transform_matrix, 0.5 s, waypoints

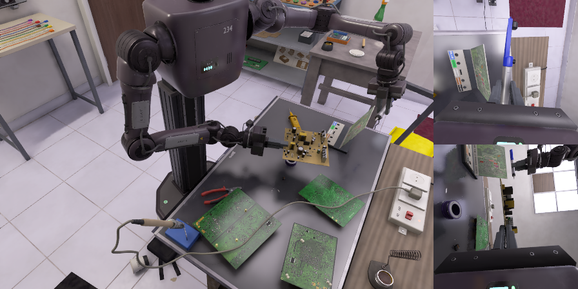R 345 154 134, 78 62 2, -2 -1 100, 2. L 489 532 205, 24 13 -96, 96 14 26, 18. Base. Camera 769 -494 847, -57 44 -70, 61 79 0
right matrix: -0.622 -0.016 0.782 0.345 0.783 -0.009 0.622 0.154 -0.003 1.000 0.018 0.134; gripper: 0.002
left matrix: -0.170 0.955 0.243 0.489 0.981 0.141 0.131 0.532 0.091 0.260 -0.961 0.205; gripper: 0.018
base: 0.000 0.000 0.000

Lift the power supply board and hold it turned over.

right matrix: -0.622 -0.024 0.782 0.346 0.783 -0.016 0.622 0.153 -0.002 1.000 0.029 0.136; gripper: 0.000
left matrix: -0.173 0.978 0.119 0.531 0.980 0.159 0.118 0.529 0.096 0.137 -0.986 0.188; gripper: 0.000
base: 0.000 0.000 -0.001
